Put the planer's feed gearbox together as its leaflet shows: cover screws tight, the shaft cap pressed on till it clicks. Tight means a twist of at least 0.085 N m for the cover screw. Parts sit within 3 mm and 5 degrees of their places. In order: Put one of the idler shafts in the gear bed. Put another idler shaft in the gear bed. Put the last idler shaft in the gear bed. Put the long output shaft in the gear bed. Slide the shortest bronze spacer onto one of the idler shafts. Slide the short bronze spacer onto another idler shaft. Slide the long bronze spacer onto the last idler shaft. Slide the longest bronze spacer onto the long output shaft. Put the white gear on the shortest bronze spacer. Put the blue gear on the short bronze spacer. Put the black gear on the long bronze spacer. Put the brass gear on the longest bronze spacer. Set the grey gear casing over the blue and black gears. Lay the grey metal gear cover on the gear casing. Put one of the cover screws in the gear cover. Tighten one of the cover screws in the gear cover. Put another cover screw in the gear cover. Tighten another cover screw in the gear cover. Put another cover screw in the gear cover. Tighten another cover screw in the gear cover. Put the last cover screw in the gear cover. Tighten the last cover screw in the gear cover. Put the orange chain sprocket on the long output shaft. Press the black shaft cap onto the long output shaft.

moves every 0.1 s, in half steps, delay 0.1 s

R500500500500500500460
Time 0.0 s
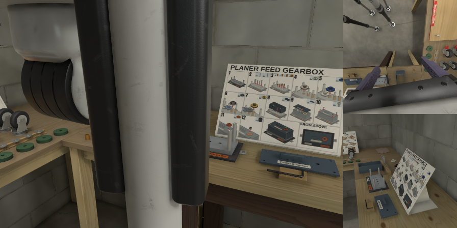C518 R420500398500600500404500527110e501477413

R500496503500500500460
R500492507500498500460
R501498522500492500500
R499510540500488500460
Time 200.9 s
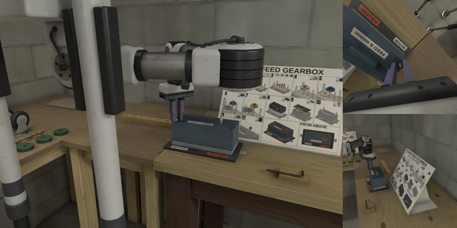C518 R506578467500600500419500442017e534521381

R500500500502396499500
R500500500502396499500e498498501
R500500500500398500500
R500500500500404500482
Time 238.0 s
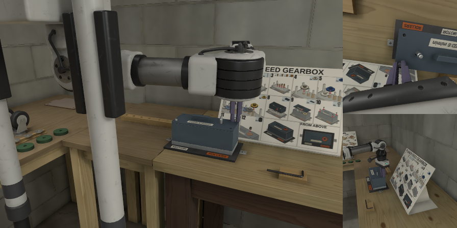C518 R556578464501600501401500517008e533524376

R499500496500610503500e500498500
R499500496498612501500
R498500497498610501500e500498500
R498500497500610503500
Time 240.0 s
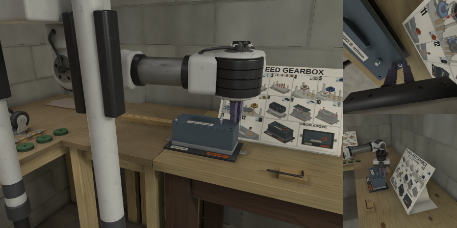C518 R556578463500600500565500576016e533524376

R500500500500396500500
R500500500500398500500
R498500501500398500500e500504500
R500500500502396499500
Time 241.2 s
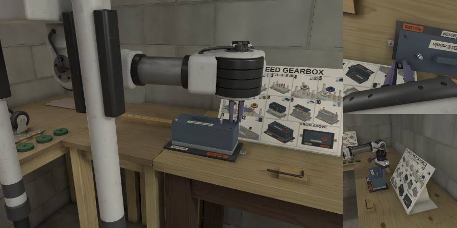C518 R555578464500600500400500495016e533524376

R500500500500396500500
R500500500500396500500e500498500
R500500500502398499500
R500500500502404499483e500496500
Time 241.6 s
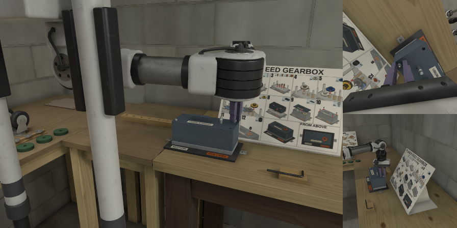C518 R556578464500600500432500427016e533524376

R500500500499436498500
R500500500499472498500
R500500500500492500500
hold
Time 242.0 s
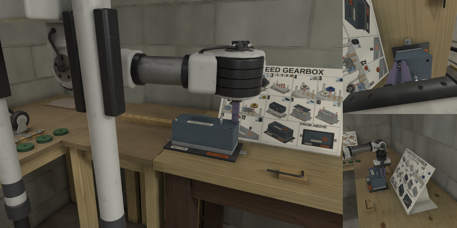C518 R556578464501600500466501406009e533523376

hold
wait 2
R500500497500544500500
R500500497500586500500e500498500
R500500497498604501500
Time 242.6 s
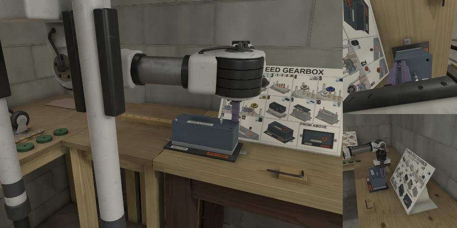C518 R556578464500600501455501411008e533524376

R500500497500606503500
R500500497500606503500e500502500
R500500497500606500500
R500500497498606501500e501492502
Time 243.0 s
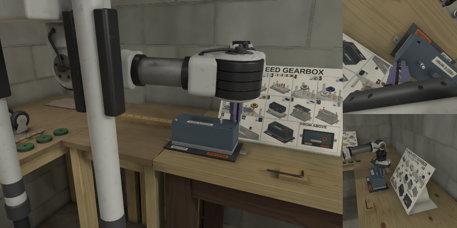C518 R556578464500600501406500467008e533524376

R499500498498606501500
R499500498498606501500
R500500497500604500500e500498500
R500500497500604500500
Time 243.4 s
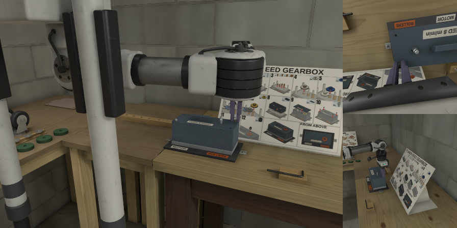C518 R556578464500600500410500543008e533524376

R500500497501604502500
R499500498500606503500e500502500
R499500498498606501500
R499500498498604501500e501492502
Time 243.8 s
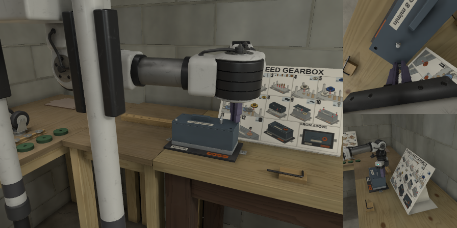C518 R556578464500600501465499594008e533524376

R500500497500600500500
R500500497500576500500
R500500500500462500500e500500500
hold
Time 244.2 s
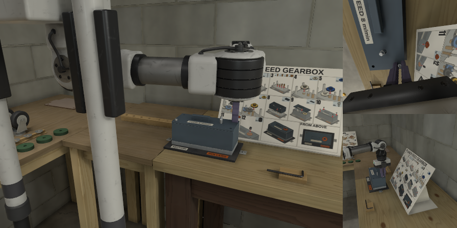C518 R555578464500600500532500595009e533524376

hold
hold
hold
R500500500500502500514
R500500500500502500506
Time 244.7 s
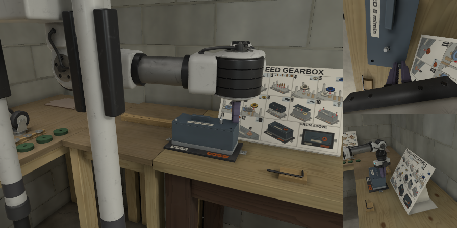C518 R556578464500600500504500600008e533524376

hold
hold
hold
hold
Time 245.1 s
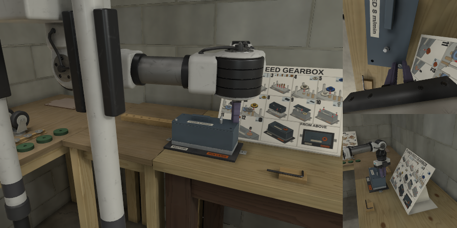C518 R556578464500600500505500600014e533524376

R500496500
R500488500
R500486500
R500492500
hold
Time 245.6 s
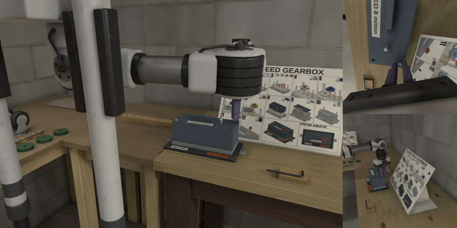C518 R555576464500600500505500600014e533523376

R500500500500500500486
hold
hold
hold
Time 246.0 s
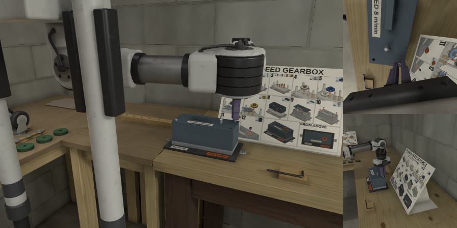C518 R555576464500600500505499600001e533523376

hold
hold
R500504500
R500510500
R500512500
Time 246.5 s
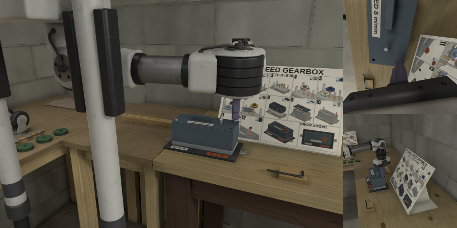C518 R555576464500600500505500600000e533523376

R500514500
R500520500
R500526500
R500532500498510501500
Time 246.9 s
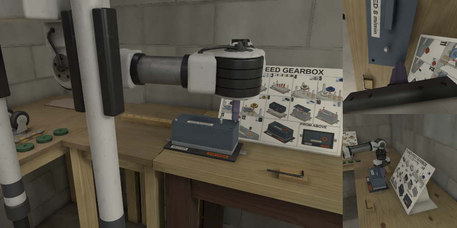C518 R555577464501600501505499600000e533524376

R500534500498528501500
R500536500500542503500
R500536500498548504500
R500538500498548504500
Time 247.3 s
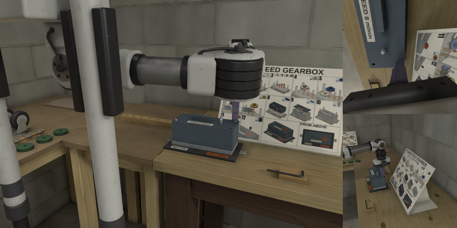C518 R556576464501600501526498596000e533524376

R500538500498548501500
R498538501498548501500
R498540501500548503500
R498540501500538503500
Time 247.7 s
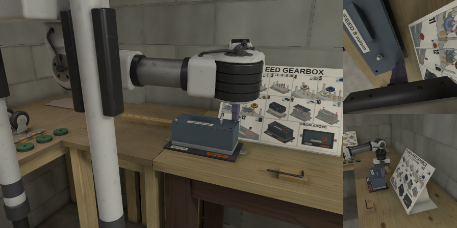C518 R556576464501600501558499582000e533525376

hold
hold
R498540501498502504500
hold
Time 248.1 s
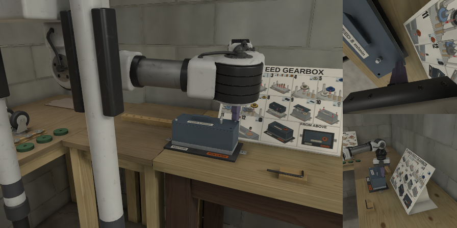C518 R556577464501600501567498574000e533526376

hold
R498526501
R497512502498500501526e500494500
R495490503498498501500
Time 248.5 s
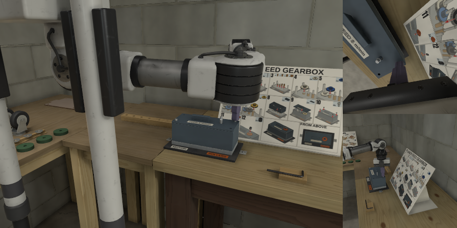C518 R556577464501600500568499574000e533526377

R491468509498490501500
R483466517500474500500
R471482528500458500500
R459500539500442500500
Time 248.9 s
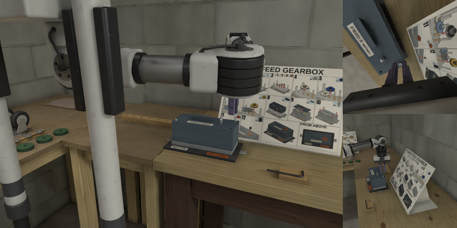C518 R553571466500600500557500582020e533523378

R452508547500430500500e511500536
R449510549500426500500e511498539
R449510549501426502500e510502542
R449510549501426502500
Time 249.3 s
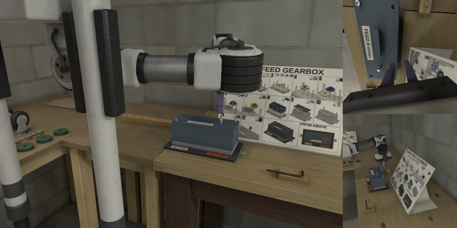C518 R543573476500600500509500600026e536523386

R451512548500426500500
R451512548500428500500
R449512549500428500500e506504550
R449512549500426500500e506500553
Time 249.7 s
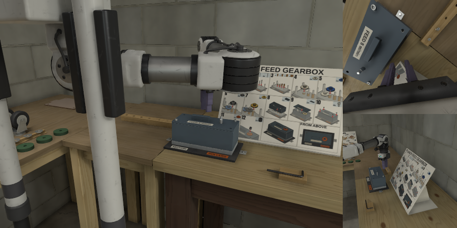C518 R532575487500600500455500589026e537525396

R449510549500426500500e503502552
R451510548501426502500e501504556
R452508549501426502500
R449514549500426500500
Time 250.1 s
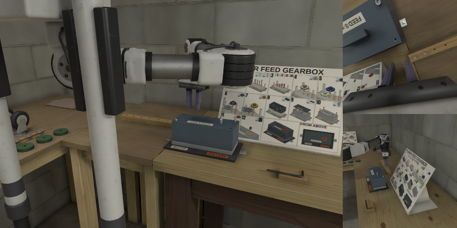C518 R521577498500600500414500552026e538525408

R449510549500428500500
R451512548500428500500e494502556
R455514544502432499500e491498556
R464524536502446499500e491510543
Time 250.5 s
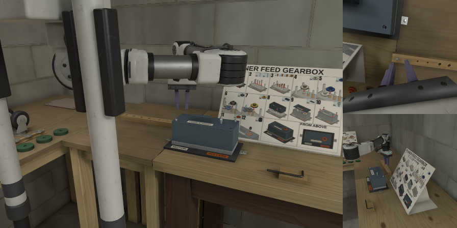C518 R510580508500600499400500500026e537526421

R473536524501462502500e494518526
R485536513501478502500
R496528505
R498516501
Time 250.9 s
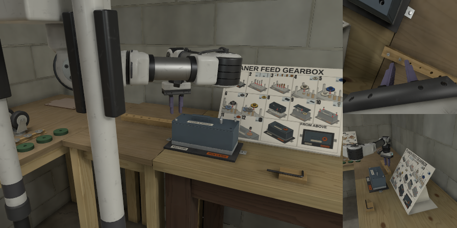C518 R505586513500600500403500475026e536529428

R500508500500500500500
hold
hold
hold
R500514500
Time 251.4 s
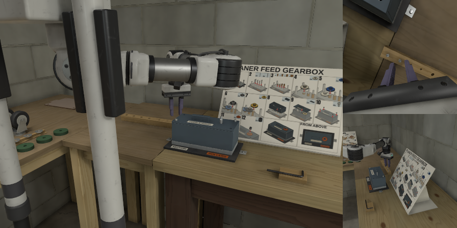C518 R505588513500600500403500475026e536530428

R500528500
R500534500
R499530498
R499518498
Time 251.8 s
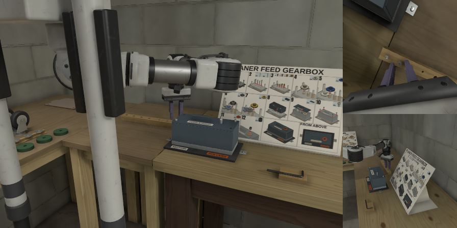C518 R505593513500600500403500475026e535533428

R500506500502500499500
hold
R500500500500500500474
hold
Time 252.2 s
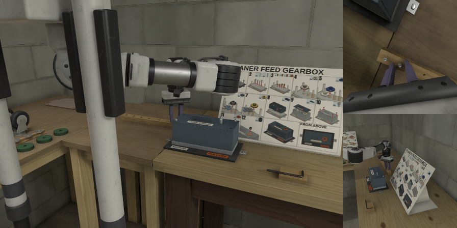C518 R505595513500600500403500475026e535534427

hold
hold
hold
hold
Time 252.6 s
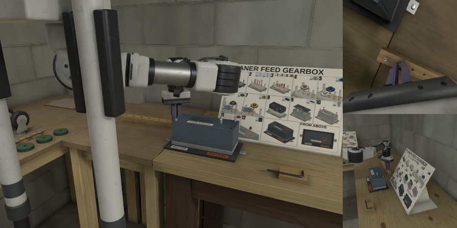C518 R505595513500600500403500475009e535534427

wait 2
R500488500
R500476500500496500500
R503464493500480500500e504476492
R504460485500462500500e505470489
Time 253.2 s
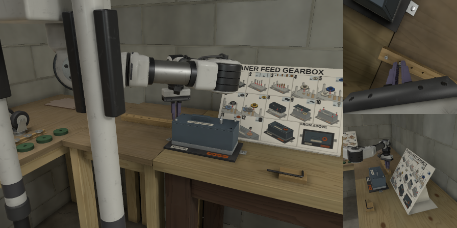C518 R505592513500600500404500472009e535533427

R505464477500440500500e506474478
R507470473500422500500e506480474
R508474470500414500500e507482468
R508476467500412500500e505486469
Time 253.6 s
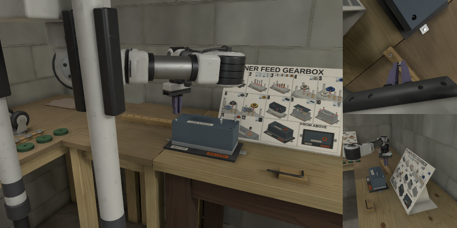C518 R507584508500600500428500430009e537528423

R507478468500410500500e503490470
R508478470500412500500e503486470
R508480467500412500500e504486468
R508478467500412500500
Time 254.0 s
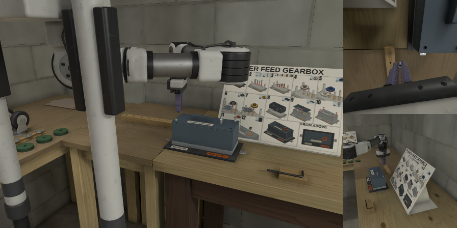C518 R508580501500600500486500401009e538524416

R510476469500412500500
R507478468500410500500e502494469
R507478468500410500500e501492467
R508478467500412500500
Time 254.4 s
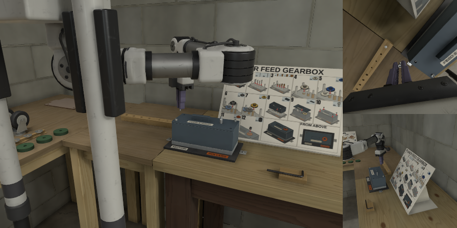C518 R510574494500600500551500414009e538523409

R507480468500412500500
R508480470502412499500
R509486471502418499500
R507494475500430500500e499494474
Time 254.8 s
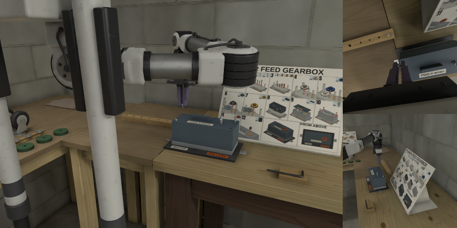C518 R512570487500600501593500463009e538523401

R503504483499452498500e498492484
R501510492500474500500e500500490
R502508496500488500500e501504494
R502504499
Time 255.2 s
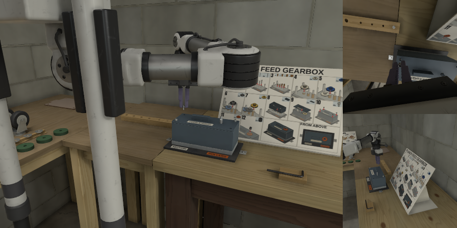C518 R512571484500600500600500493009e538523397

hold
hold
hold
R498512501
R500522503498500501500
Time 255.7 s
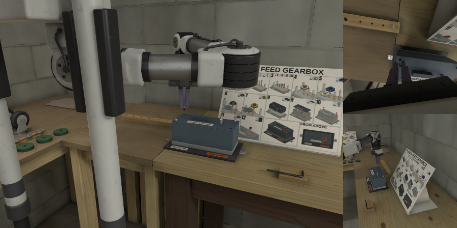C518 R513571483500600500600500494009e538523397

R501524502
R501520502
R500514500
R500510500
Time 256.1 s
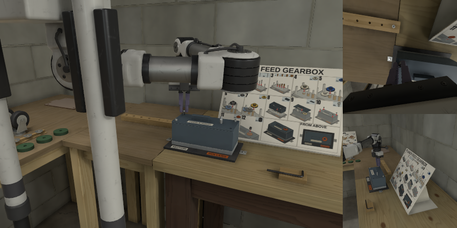C518 R513576484500600500600500494009e538526397

R500508500
R500506500
hold
hold
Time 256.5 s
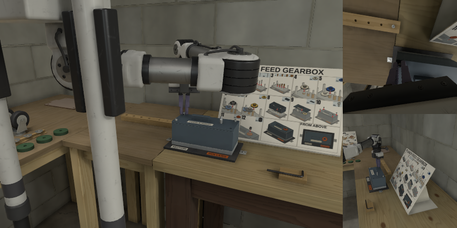C518 R513577484500600500600500494009e538527397

R500504500500544500500
R500504500500588500500e501500494
R500504500500606500500
R500504500498608501500
